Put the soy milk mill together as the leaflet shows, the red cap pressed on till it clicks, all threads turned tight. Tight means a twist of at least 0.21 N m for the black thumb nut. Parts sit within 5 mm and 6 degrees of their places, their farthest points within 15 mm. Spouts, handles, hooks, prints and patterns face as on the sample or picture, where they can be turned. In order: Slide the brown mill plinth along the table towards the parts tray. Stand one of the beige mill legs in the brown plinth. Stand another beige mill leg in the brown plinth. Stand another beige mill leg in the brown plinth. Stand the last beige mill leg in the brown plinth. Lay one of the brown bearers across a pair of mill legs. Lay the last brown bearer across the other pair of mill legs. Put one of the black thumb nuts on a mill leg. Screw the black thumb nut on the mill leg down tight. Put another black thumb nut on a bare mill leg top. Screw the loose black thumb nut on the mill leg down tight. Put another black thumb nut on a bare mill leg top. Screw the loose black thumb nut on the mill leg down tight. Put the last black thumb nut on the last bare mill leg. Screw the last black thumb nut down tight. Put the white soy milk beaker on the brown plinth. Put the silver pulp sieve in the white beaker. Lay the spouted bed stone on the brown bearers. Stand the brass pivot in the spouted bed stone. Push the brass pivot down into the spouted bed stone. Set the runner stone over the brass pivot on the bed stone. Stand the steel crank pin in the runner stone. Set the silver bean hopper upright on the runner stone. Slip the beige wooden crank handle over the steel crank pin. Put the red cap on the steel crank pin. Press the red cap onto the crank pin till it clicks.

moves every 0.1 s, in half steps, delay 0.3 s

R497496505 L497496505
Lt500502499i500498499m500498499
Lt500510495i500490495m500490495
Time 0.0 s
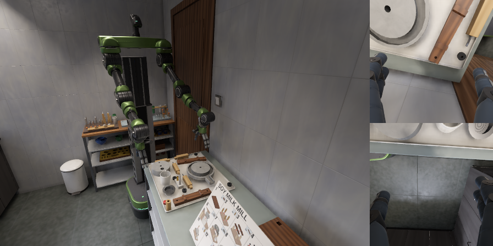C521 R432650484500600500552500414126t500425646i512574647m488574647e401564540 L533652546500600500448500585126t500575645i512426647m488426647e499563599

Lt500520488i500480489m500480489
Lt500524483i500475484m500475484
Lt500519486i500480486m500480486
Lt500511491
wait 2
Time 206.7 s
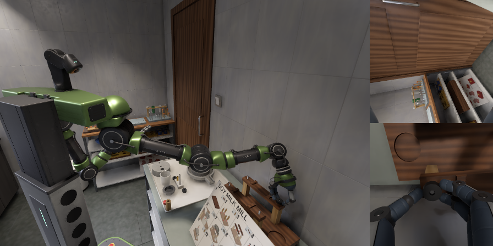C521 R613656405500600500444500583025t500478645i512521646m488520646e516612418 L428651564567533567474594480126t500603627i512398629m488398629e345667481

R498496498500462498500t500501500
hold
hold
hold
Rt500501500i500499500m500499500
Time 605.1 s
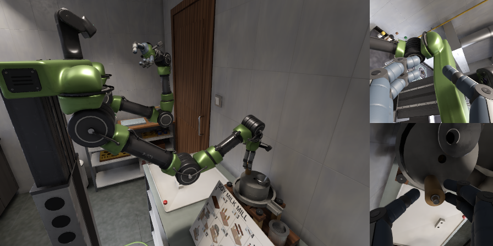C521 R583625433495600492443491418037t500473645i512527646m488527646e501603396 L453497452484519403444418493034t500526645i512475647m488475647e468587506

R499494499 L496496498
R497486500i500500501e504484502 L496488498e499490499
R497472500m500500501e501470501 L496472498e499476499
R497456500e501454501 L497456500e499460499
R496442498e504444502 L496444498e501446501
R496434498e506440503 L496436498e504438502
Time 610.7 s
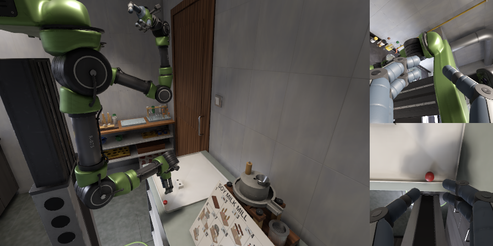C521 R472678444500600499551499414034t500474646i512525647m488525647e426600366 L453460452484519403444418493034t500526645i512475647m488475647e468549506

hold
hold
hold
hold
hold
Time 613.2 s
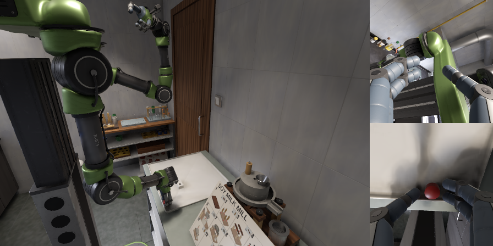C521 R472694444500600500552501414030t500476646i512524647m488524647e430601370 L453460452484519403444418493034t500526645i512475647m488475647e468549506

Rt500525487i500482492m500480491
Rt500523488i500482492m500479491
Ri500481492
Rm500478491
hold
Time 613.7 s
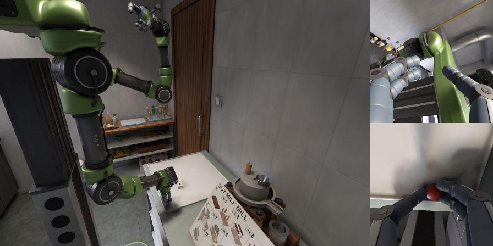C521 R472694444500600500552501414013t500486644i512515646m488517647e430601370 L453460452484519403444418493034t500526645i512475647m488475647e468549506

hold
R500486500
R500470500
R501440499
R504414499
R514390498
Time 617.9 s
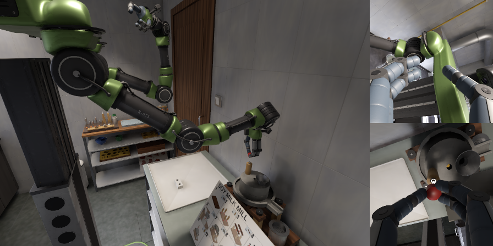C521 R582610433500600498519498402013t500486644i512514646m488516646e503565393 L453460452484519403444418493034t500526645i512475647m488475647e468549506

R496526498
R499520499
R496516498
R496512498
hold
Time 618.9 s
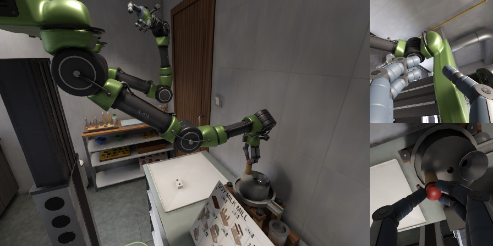C521 R582618433501600494518494402013t500486644i512514646m488516646e502566393 L453460452484519403444418493034t500526645i512475647m488475647e468549506

Rt500497500i500503500m500503500
Rt500496500i500504500m500504500
Rt500491500i500509500m500508500
Rt500492501m500506500
hold
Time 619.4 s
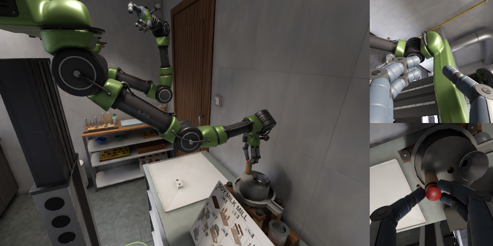C521 R582619433500600494518494402020t500482644i512518646m488520646e502566393 L453460452484519403444418493034t500526645i512475647m488475647e468549506

Rt500497501i500503501
R497494500
R497482500
R499470499
R500466489503500500500
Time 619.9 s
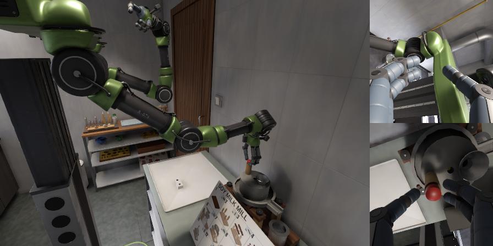C521 R582619433500600494518494402035t500474646i512526647m488526646e502566393 L453460452484519403444418493034t500526645i512475647m488475647e468549506

R501474475506500500500
R503484459508500500500
R503496453510500502500
R503510462
R499522479
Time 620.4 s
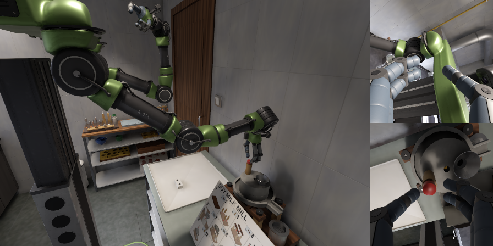C521 R583614430501600497518496402036t500473646i512526647m488526646e502566391 L453460452484519403444418493034t500526645i512475647m488475647e468549506

R497530491
R497536497500500500500
R496544498
R497550497t500498501
R497550494t500496502 L509500497500500500500
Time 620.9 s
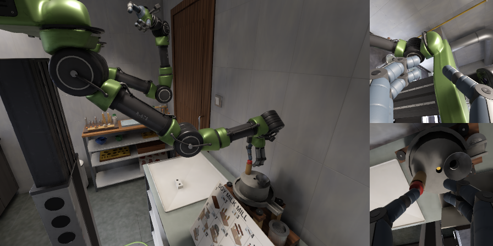C521 R584615425500600501519501402034t500475644i512526647m488526646e503566388 L452460452484519403444418493034t500526645i512475647m488475647e468549506

R497546494t500494504
R497530491t500493505
R497514491t500492505
R499500493t500491505
R496490496t500492504
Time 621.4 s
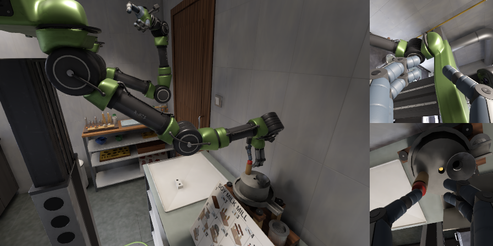C521 R583616426500600504519503402032t500477643i512526647m488526646e503566388 L452460452484519403443418493034t500526645i512475647m488475647e468549506

R494490497t500494503
hold
R493494501
Rt500500499
Rt500502499
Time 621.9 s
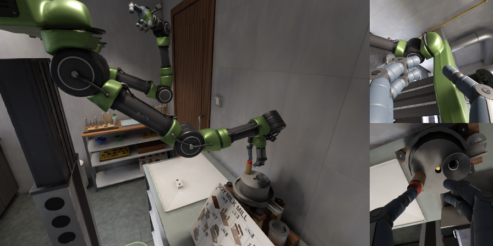C521 R584614425499600501518501402041t500468648i512526647m488526646e503567388 L454460452484519403444418493034t500526645i512475647m488475647e469549506

Rt500504498
Rt500504498
R497492500
R497478500
R489460497t500492500i500508500m500508500
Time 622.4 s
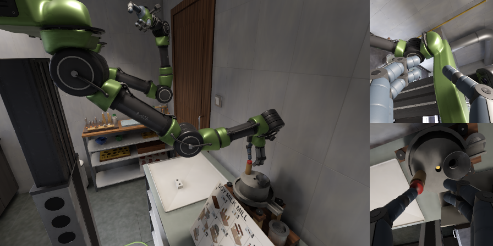C521 R584614425500600500518500402037t500472646i512526647m488526646e502567388 L453460452484519403444418493034t500526645i512475647m488475647e468549506

R476442492t500484500i500516500m500517500
R452434484t500484500
R427436475t500490500
R412450471
R410466469
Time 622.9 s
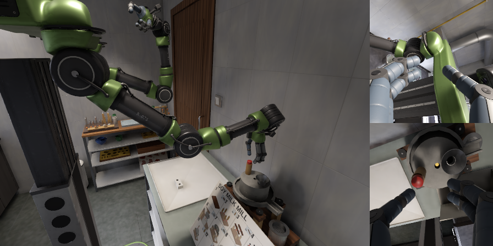C521 R581605424500600500519500402061t500460646i512538647m488538647e501569388 L453460452484519403444418493034t500526645i512475647m488475647e468549506

R424482472i500501500
R443494480
R465500486
hold
R493500498
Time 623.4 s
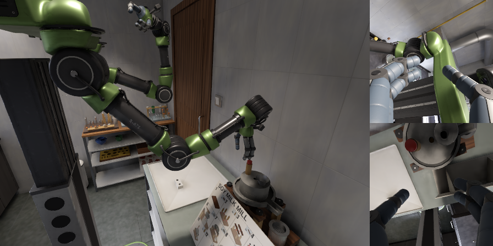C521 R564598418501600500518500402069t500456646i512542647m488543646e490579384 L453460452484519403444418493034t500526645i512475647m488475647e468549506

R497500500
hold
hold
hold
hold
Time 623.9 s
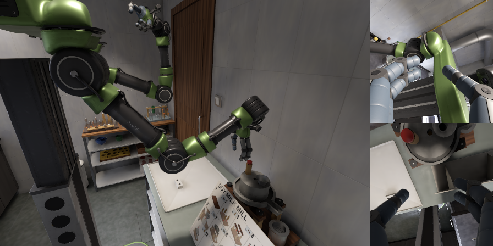C521 R562599418500600500518500402069t500456646i512542647m488543646e489580384 L453460452484519403444418493034t500526645i512475647m488475647e468549506

hold
hold
hold
hold
hold
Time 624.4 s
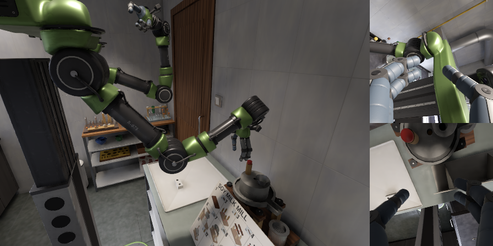C521 R562599417500600500518500402069t500456646i512542647m488543646e489580384 L453460452484519403444418493034t500526645i512475647m488475647e468549506

hold
hold
hold
hold
hold
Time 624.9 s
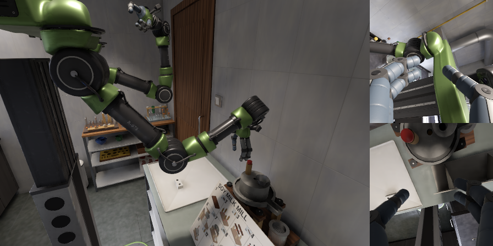C521 R562599418500600500518500402069t500456646i512542647m488543646e489580384 L453460452484519403444418493034t500526645i512475647m488475647e468549506

done
